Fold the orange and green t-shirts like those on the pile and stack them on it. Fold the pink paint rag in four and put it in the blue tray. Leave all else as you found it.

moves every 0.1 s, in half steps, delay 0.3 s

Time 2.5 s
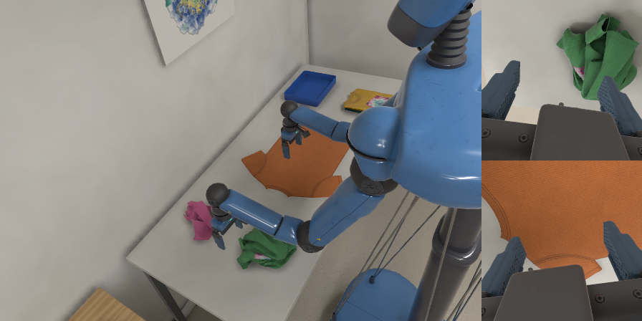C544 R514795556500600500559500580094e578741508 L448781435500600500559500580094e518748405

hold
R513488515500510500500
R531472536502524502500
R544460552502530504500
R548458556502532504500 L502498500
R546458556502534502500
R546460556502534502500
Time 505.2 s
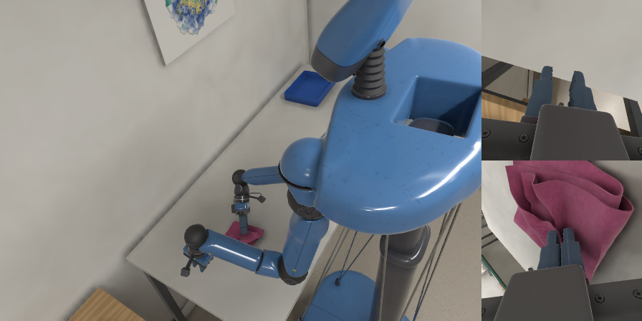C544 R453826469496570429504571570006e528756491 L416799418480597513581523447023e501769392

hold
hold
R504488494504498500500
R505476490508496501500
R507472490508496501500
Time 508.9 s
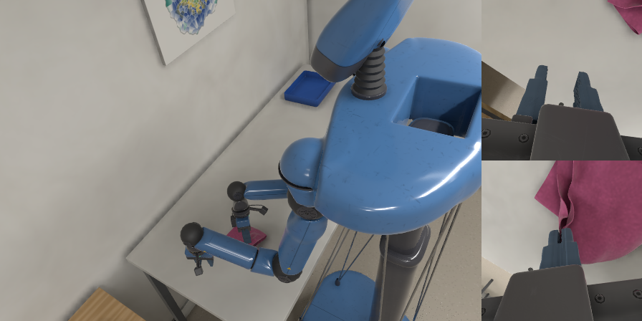C544 R459813450503595468490532594003e536762475 L421803424498599516600503497034e496768394

R500500500496500500500 L509506513505472486500
R502500500496500500500 L509506513505470486500
R500500500496502500500 L511508513505470486500
R500500500496502500500 L511508515505472486500
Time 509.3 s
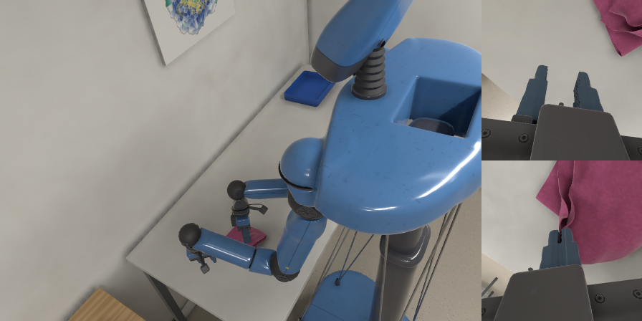C544 R459813450503594465491535593003e537762476 L424805427505598519598491518034e495768394

R500498500496500500500 L511508517505472484500
R502498500494500500500 L511510517505472484500
R500500500494502500500 L511512519507474485500
R500500500494502500500 L511512519507474483500
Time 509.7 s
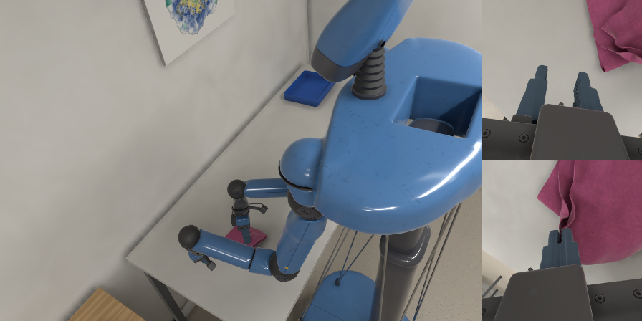C544 R459813450503593463492538592003e537762476 L426807431511596525590480539034e494767394

R500500500494502500500 L511512519507474483500
R502500500494502500500 L511512519507474483500
R502500500494502500500 L511512519507472483500
R500500500494502500500 L511512519507472485500
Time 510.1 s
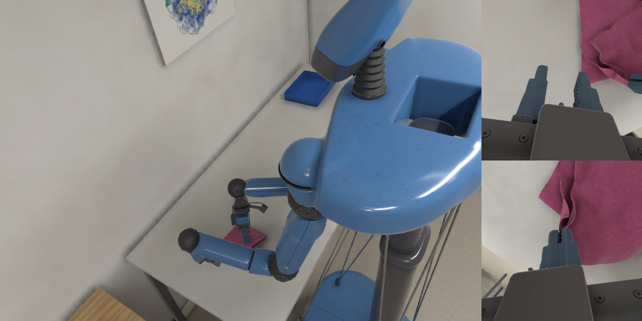C544 R459813450503591458493542591003e537762477 L428809435517593532576467555034e494767394

R500498498494500500500 L511512519507474485500
R500498498494500500500 L510512521507474483500
R500500500494502500500 L508512521507472483500
R500500500494502500500 L509510519507472485500
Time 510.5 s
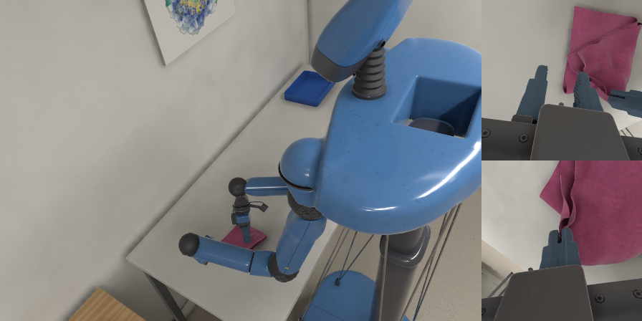C544 R459814450503589454494546589003e537762478 L431812439521588541558454567034e495768394

R500498500494502500500 L509510517507476485500
L505506510505486490500
hold
hold
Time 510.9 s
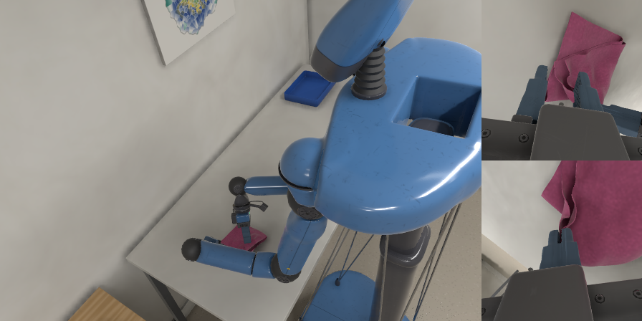C544 R459814450503587450495550587003e537762479 L432815443523583551537444575034e497768393

L514512499
L528526498
L532530498
L528526498
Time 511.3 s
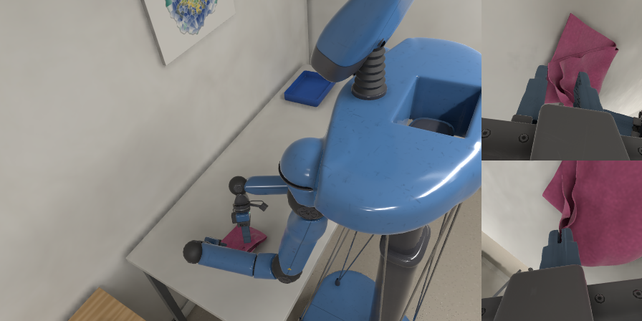C544 R459813450502586450496550586003e537762479 L433816444523582553532442575034e498768393

L518522503
L511518511
L507512515
L507506515
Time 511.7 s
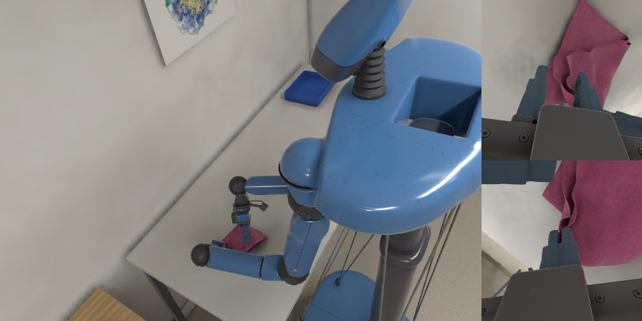C544 R459813450502586450496550586003e537762479 L440822444523582553532442575034e503769392

L507502517
L507500517
L507500519
R500500500 L509500519
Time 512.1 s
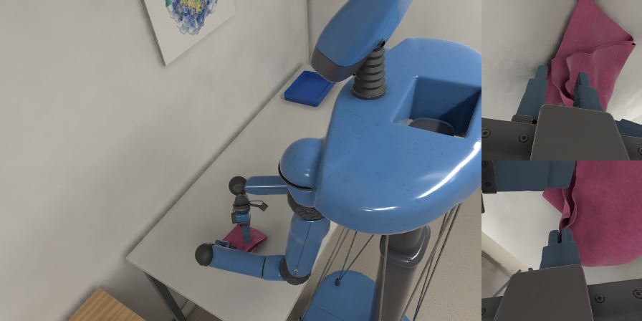C544 R459813450502586450496550586003e537762479 L441825447523582553532442575034e504770392

L507498517
L507498517
hold
L502500502
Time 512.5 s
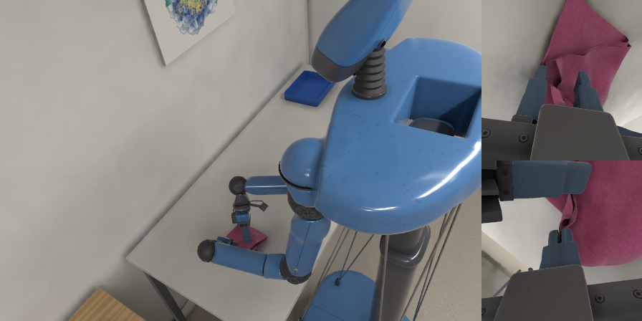C544 R459813450502586450496550586003e537762479 L443825451523582553532443575034e504770393

hold
hold
L502500504
L504500506
L503500508
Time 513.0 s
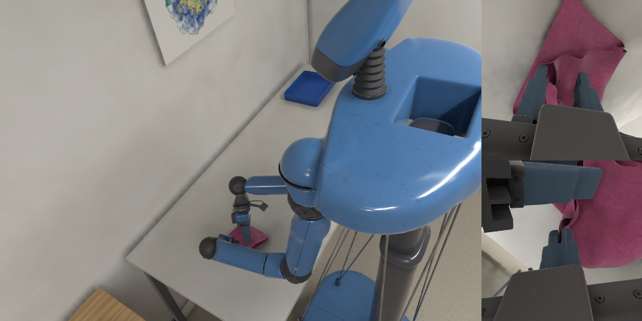C544 R459813450502586450496550586003e537762479 L444825453523582553532442575034e504770393

L503500508
L502500504
hold
hold
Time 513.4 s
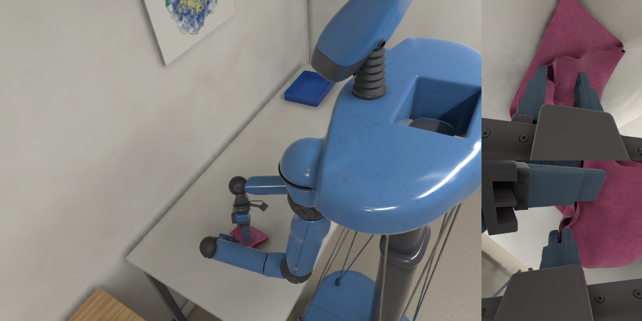C544 R459813450502586450496550586003e537762479 L444825454523582553532442575034e504770393

L498502496500498500466
L497506492
L497506492
L497508492
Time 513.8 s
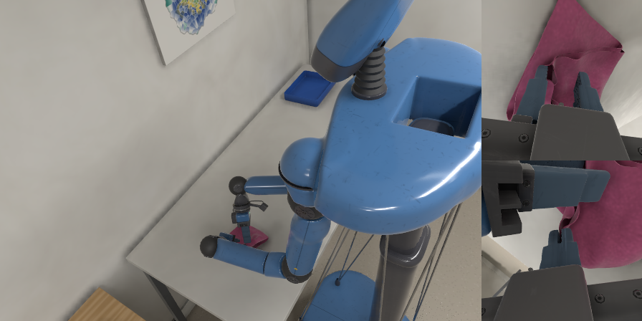C544 R459813450502586450496550586003e537762479 L444825454523582553532442575034e504770393

L497510490
L497506492
L498502496
hold
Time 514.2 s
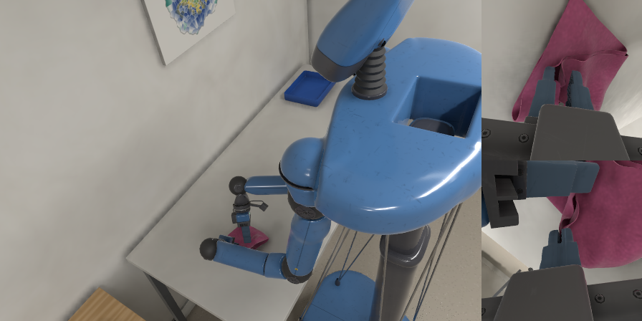C544 R459813450502586450496550586003e537762479 L443827452523582553531442576004e504770393

hold
hold
hold
hold
hold
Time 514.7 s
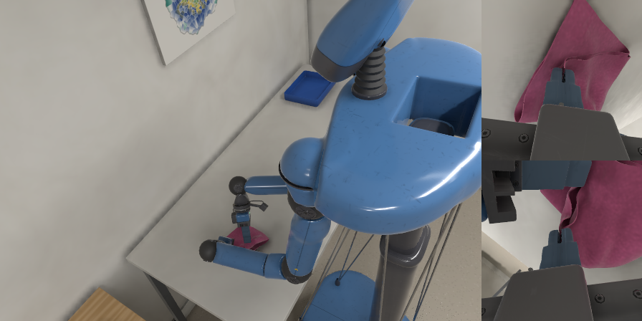C544 R459813450502586450496550586003e537762479 L443827452523582553531442575002e504770393

L498492504500502500500
L493482510500504500500
L493478512
L495478512500504500500
L493478512
L493478514500504500500
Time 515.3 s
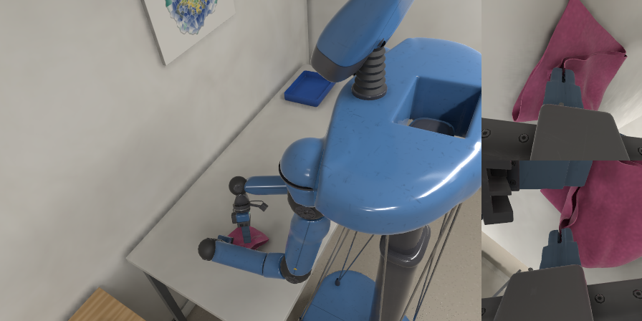C544 R459813450502586450496550586003e537762479 L442824453524582553533442575002e502769394

L495480516500504500500
L495484518498504502500
L494486520498504502500
L494484520500504502500
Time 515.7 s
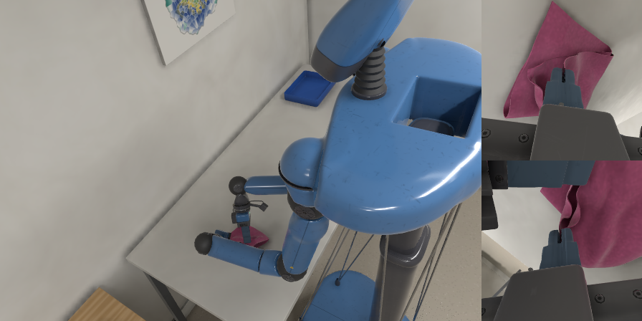C544 R459813450502586450496550586003e537762479 L441820456525582552535443574002e500769395

L494484520500504500500
L494486520498504500500
L494486520498506502500
L495486518
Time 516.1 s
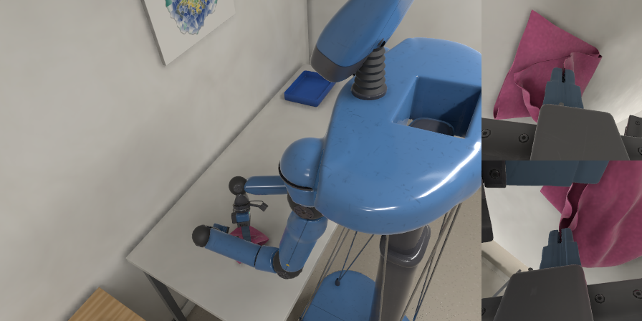C544 R459813450502586450496550586003e537762479 L440816460525583550538444574002e497768398

L495490510500502500500
L498496504
L498500502500500502500
hold
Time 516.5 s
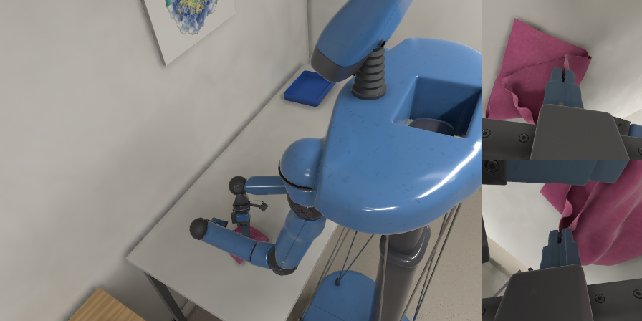C544 R458813450502587450496550586003e537762479 L438814464527584548540445573002e494767400

hold
R504500498496500504500 L499508488508500497500
R504498496493500510500 L498516472515502493500
R504498496491500511500 L499520466517502493500
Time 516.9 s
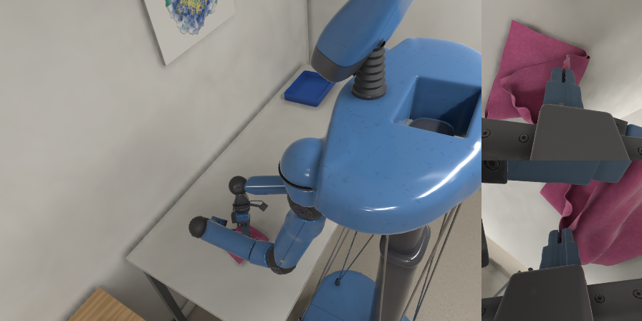C544 R458813450502587450495550587003e537762479 L438814464527584547541446573002e494767400

R504498498491500511500 L501522466517504493500
R502496498491500513500 L508524469513504493500
R502496500493502515500 L514524473509504493500
R502494500491500515500 L518528477508506495500
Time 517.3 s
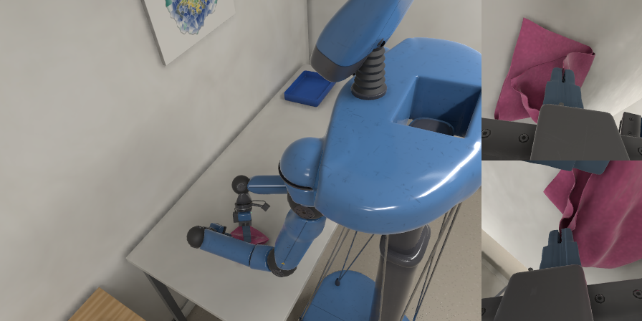C544 R459813450496584446492554584003e542764479 L438817459532577555539437567002e494767397

R504494498491500513500 L520528479506506496500
R502496498495500508500 L513524487
L504520496
L500518500
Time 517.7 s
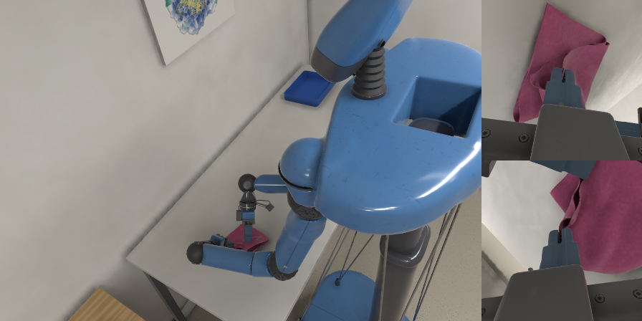C544 R459812450487579441486558580003e548766480 L441823453538571559538430560002e495768395

L500516500
hold
L502510500500500500500
hold
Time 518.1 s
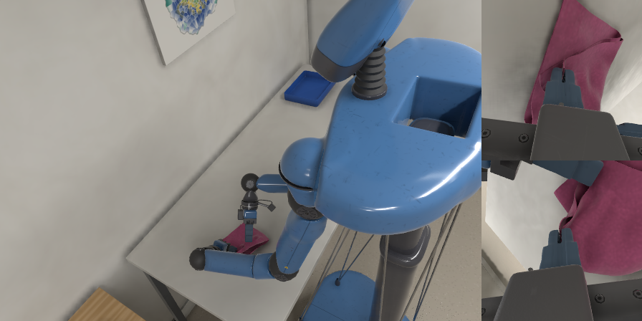C544 R460812449485579440485558580003e548766480 L442827452539571559539429559002e494767395

hold
hold
R498500500
R496500500
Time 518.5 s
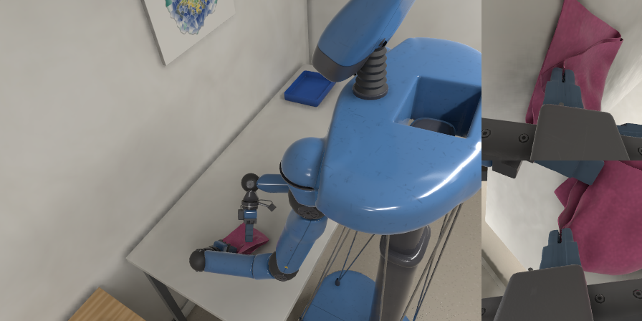C544 R460812449485579440485558580003e548766480 L442827452539570560539429558002e494767395

R496502500
hold
hold
hold
R496494496
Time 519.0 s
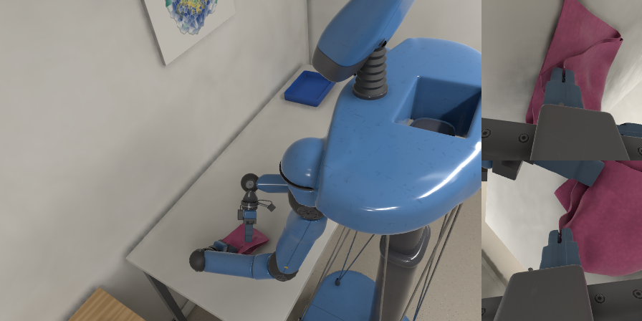C544 R460812449485579440485558580003e548766480 L442827452539570560539429558002e494767395

R493488489
R491486487
R491490485
R491494487
R489498489
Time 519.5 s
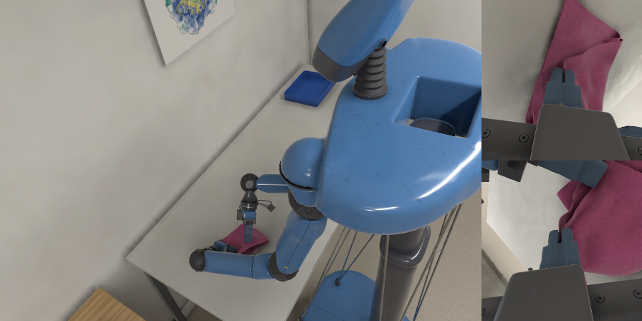C544 R459810448485579440485558580003e547766480 L442827452539570560539429558002e494767395

R487504489
R487508489
R487510491
R487510491
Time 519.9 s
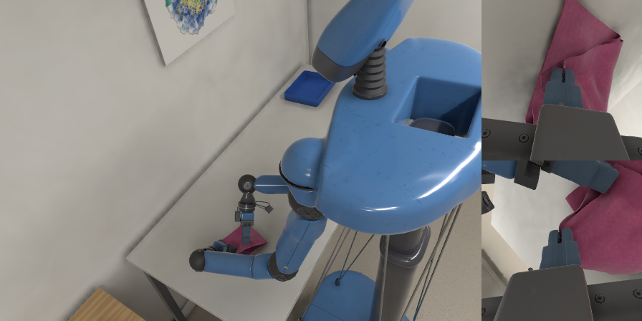C544 R457809445485579440485558580003e545765479 L442827452539570560539429558002e494767395

R486512493
R486514495500500502500
R490516495
R490518495
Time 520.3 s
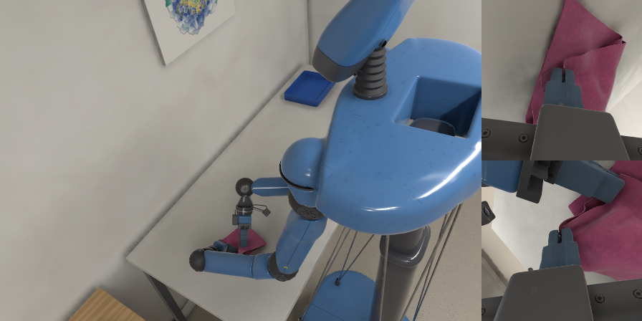C544 R454812443485579440485558580003e542764478 L442827452539570560539429558002e494767395

R490518495
R490516495
R494510498
hold
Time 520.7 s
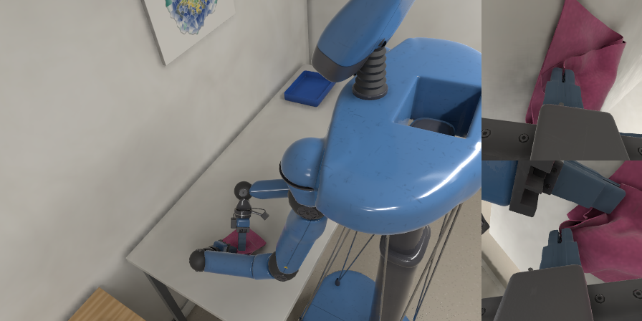C544 R452815442484578440484558580003e540763478 L442827452539570560539429558002e494767395

hold
R498510498 L500508500
R498522494498502500500
R498526494 L498508502
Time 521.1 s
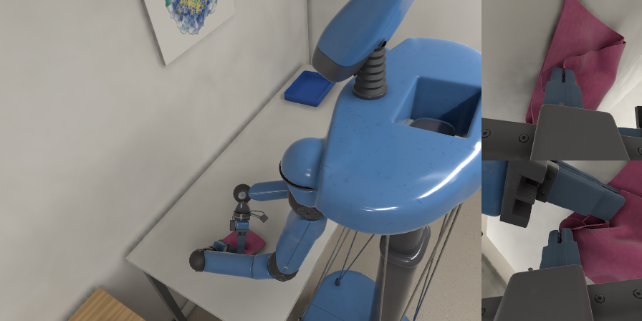C544 R451817441484578440484558580003e540763478 L442827452539570560539429558002e494767395

R498524496500502500500 L496506502498502500500
R498520496500502500500 L492506505498504500500
R500520498 L487506507498504502500
R500520500498502500500 L487506507498504502500
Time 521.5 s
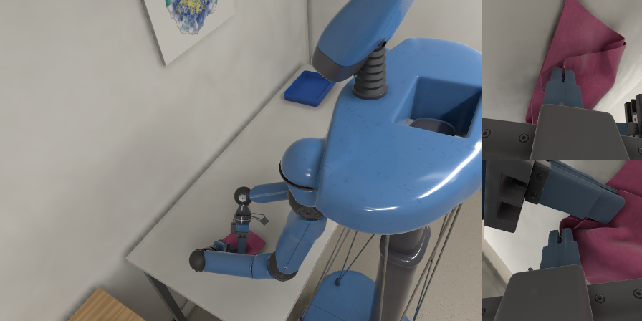C544 R451821440484578440485559580003e539763477 L442827452539570560539429558002e493767395

R500518500 L487506507500504500500
R500512500500502500500 L485506509500506500500
R498508500 L485506509498508502500
L483506511498508502500
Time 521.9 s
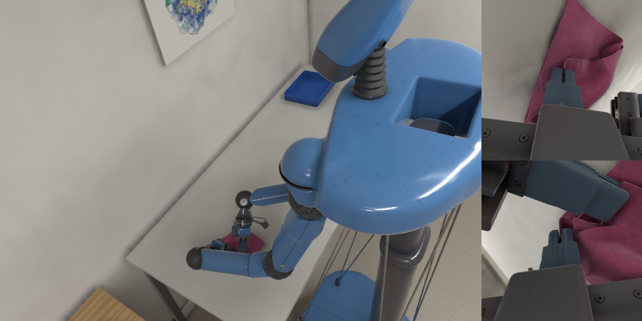C544 R451826439483578439486559580003e539763477 L440827453541570558541429557002e489766397

L483506513500508500500
L483506513500510500500
R500502500 L485506513498510502500
L485506513498508502500
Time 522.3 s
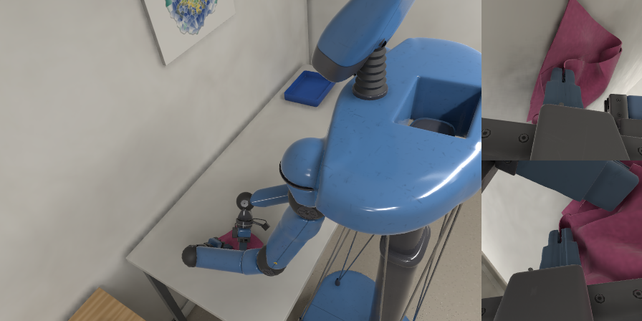C544 R451827439482578440487559580003e539763477 L437827455545570555544429555002e482763399

L485506513500508502500
L485506513500508502500
L483506515500508502500
L483506517500508502500
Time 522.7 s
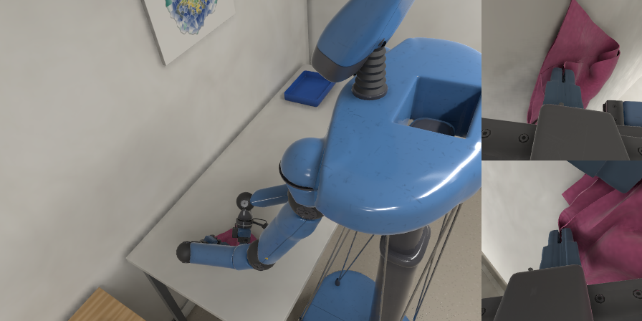C544 R451827440482578440487559580003e539763477 L434827457549570552548429551002e475759402

L483506517500508502500
L487506515500504504500
L489506511
hold
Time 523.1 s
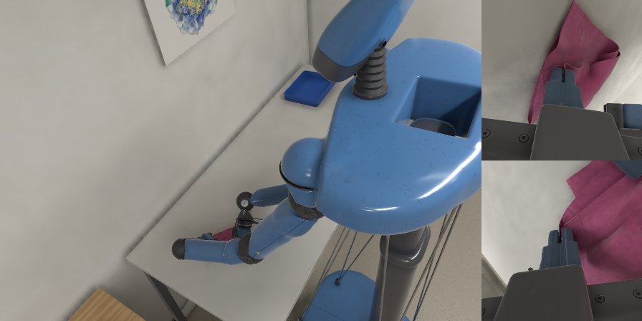C544 R450827440481578441487558580003e539763477 L432827459554570548551428548002e468754406

hold
R507500492 L496502504502496504500
R504498494 L502496502502494504500
R504498494 L506490502500494504500
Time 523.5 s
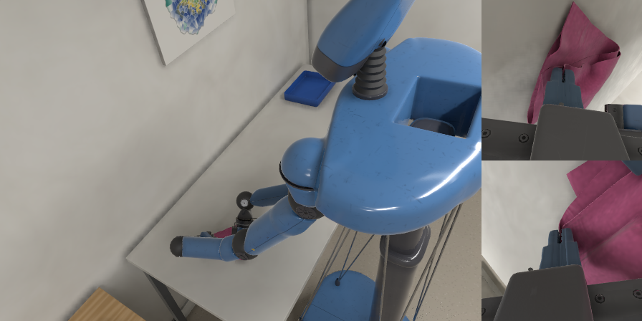C544 R450827440480578441487558581003e539763477 L431827460555570546552429547002e467753407

R502496494 L508484503500494504500
L510482505500494504500
L510482507500494502500
L507482509498494502500
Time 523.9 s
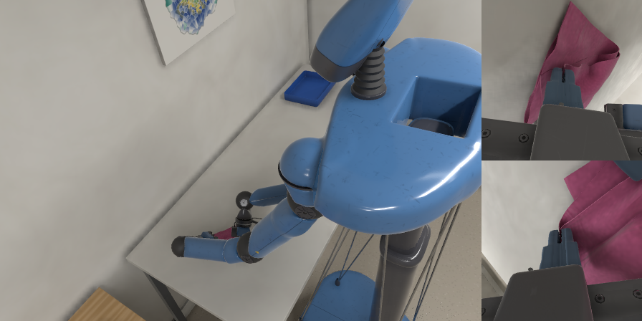C544 R450826440482578440487558580003e539763477 L432826460552571547552430549002e473758405

R502500498 L507482509498494504500
L507482509500494504500
L507482509500494504500
L503486508
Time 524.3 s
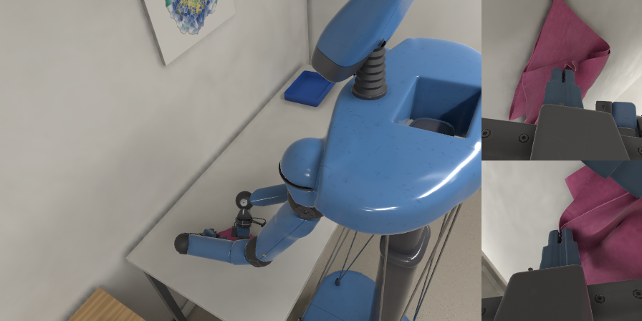C544 R450826440482578440487558580003e539763477 L435822460549573548551432552002e479761403

hold
L498496504502498500500
hold
R502500494500500500500
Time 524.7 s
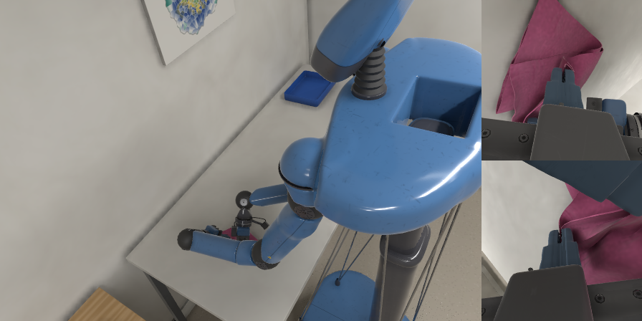C544 R450826440482578440487558580003e539763477 L436820461546575548551433554002e482762403

R502498494510502507500 L496500498502496500500
R504496494521502514500 L495504490504494498500
R504494494527504518500 L497506486506496496500
R502494496527506518500 L499506486506496496500
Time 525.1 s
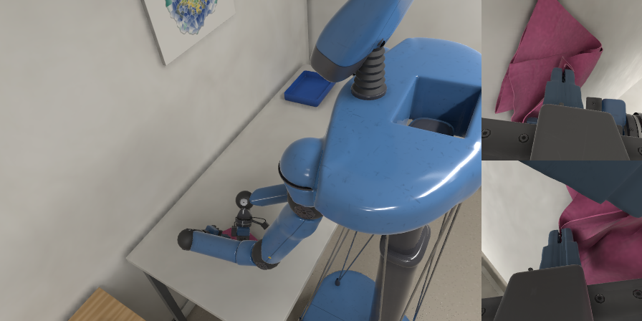C544 R450826440480579442487557581003e541764477 L436820461547574548551433554002e482762402

R500494498527506518500 L499508486
R500494500527506518500 L499510486502496498500
R500494500527506518500 L501512486500496498500
R500496500527508518500 L503512486500496500500
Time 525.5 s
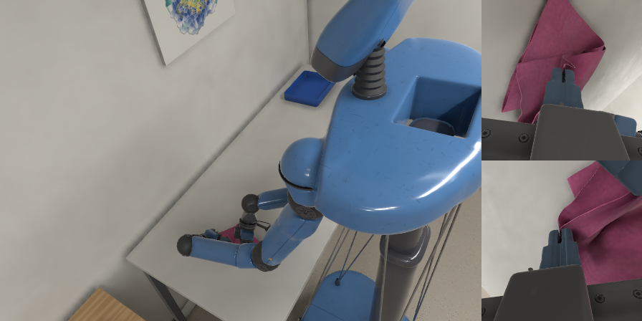C544 R451825440468585459484538591003e549767474 L436822458547571553547430553002e482763400

R500496498527508518500 L505512488500496500500
R502496498525508518500 L503510488500496500500
R500494498515506511500 L501506492
R500498500 L500502498
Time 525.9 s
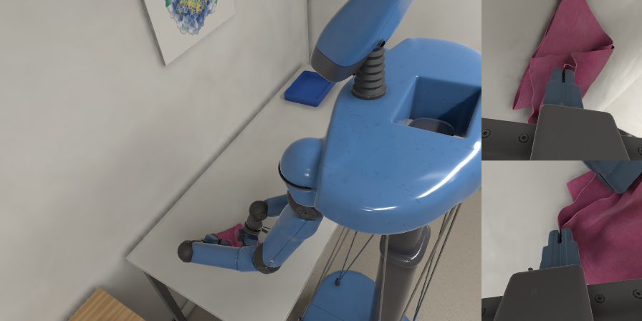C544 R451824440455587479485516598003e555768473 L436824455545571554545429554002e483763399

R500500502502500500500
hold
hold
hold
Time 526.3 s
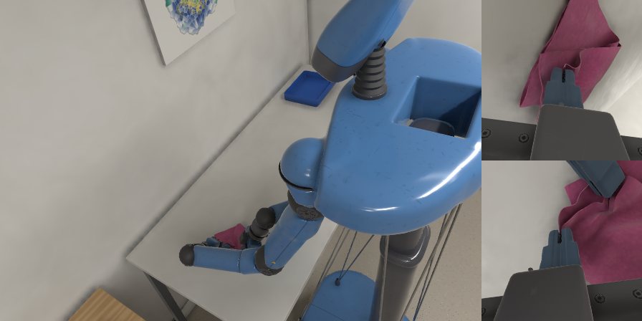C544 R451823439449585489488506599003e557768472 L436825454545571555544429555002e484764398

hold
hold
R502500498
hold
